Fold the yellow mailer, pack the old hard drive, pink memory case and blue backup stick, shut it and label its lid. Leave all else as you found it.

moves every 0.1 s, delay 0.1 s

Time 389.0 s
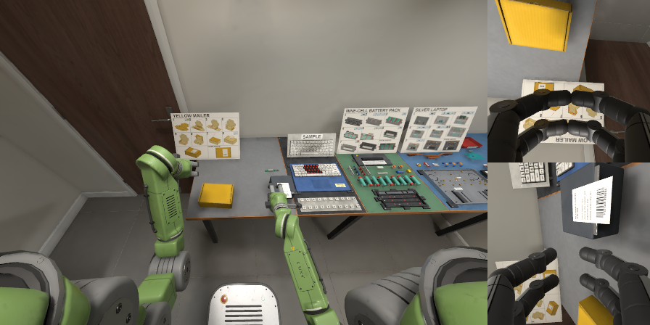C548 R535662354499553585500585447025t518479647i518520647m482521647r482479646e551636228 L442627356496582557400500492000t518508630i518495630m482493630r482506630e446633272

B472459509
B478467507
B484476505
B490486503
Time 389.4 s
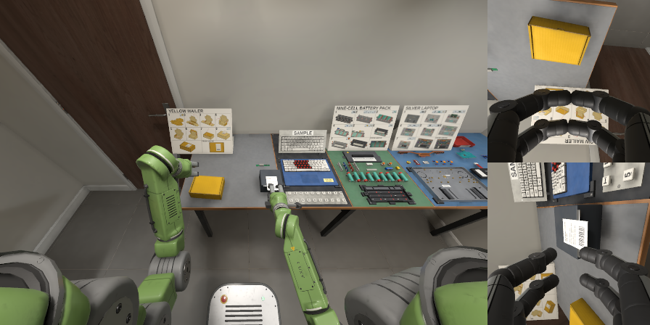C548 R535662354499553585500585447025t518479647i518520647m482521647r482479646e552636228 L441626357495582557400500492000t518508630i518495630m482493630r482506630e446633272

hold
hold
L497501501
hold
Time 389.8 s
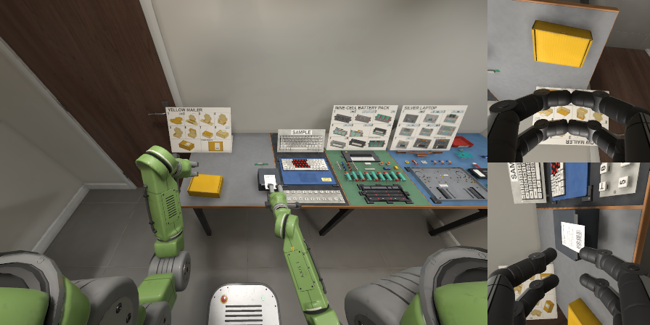C548 R535662353499553585500585447025t518479647i518520647m482521647r482479646e555636226 L442627356496582556400500492000t518508630i518495630m482493630r482506630e449633270

hold
hold
R505516502508500500500
R507532507516500500500
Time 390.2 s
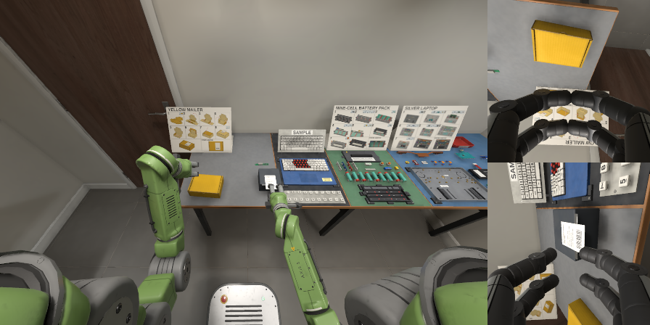C548 R535662354499552586500586448025t518479647i518520647m482521647r482479646e554636226 L442627356496582557400500492000t518508630i518495630m482493630r482506630e449633270

R507536508518500500500
R506532509517500500500
R503526512513499500500
R500517518507498501500
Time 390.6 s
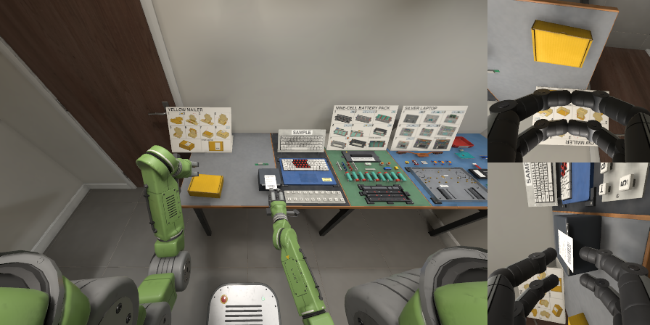C548 R539677358500530595500595470025t518479647i518521647m482521647r482479646e554640224 L442627356496582556400500492000t518508630i518495630m482493630r482506630e449633270

R499508521503499501500
R500502520501500500500
R500500513
R500499505
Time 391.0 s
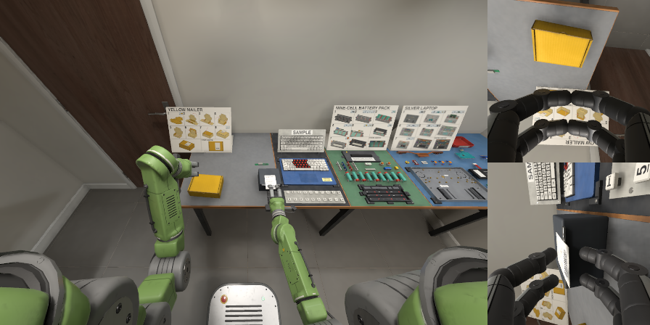C548 R538680367498526597500597474025t518479647i518521647m482521647r482479646e552643233 L442627356496582556400500492000t518508630i518495630m482493630r482506630e449633270

hold
R500499499
Lm500501499
hold
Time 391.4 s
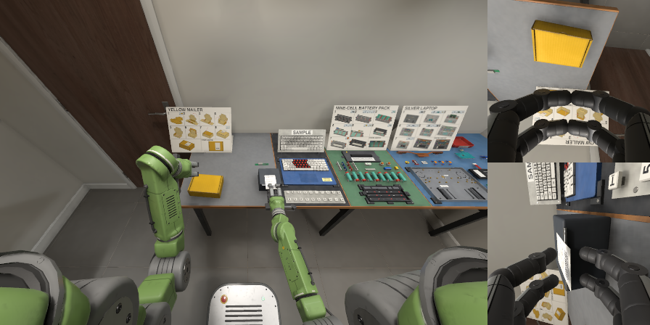C548 R538680368498526597500597474025t518479647i518521647m482521647r482479646e552643234 L442627356496582557400500492000t518508630i518495630m482493630r482506630e449633270

hold
R499500501
hold
Lm500502499
hold
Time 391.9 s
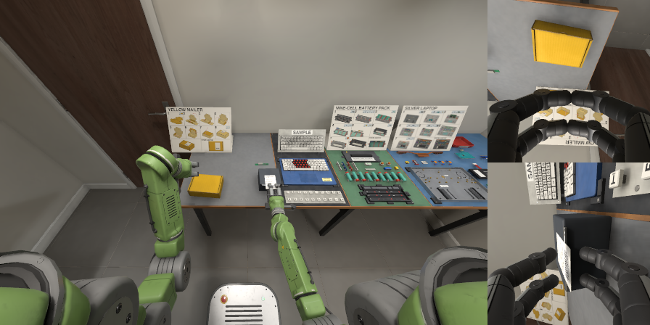C548 R538680368498526597500597474025t518479647i518521647m482521647r482479646e552643234 L442627356496582556400500492000t518508630i518495630m482492630r482506630e449633270

hold
Rt500506500i500495500m500495500r500505500
hold
Rt500506500i500495500m500494500r500505500
Rt500506500i500495500m500494500r500505500
